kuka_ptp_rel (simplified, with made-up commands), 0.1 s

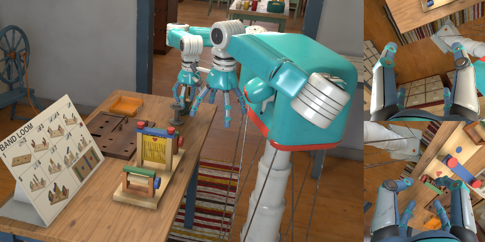R joints 77 44 -61 122 92 -99 129, 334 -119 286, 0 0 -100, 81 -59 0, 60, tips 0 -37 123, 37 0 123, 0 36 123, -36 0 123. L joints 93 77 -60 118 -64 102 -23, 348 269 433, 0 0 -100, 0 -100 0, 126, tips 0 73 123, 73 0 123, 0 -73 123, -73 0 123. Torso joints 554. Base. Camera 695 1226 915, -22 -86 -46, -97 22 6

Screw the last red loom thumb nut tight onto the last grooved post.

END
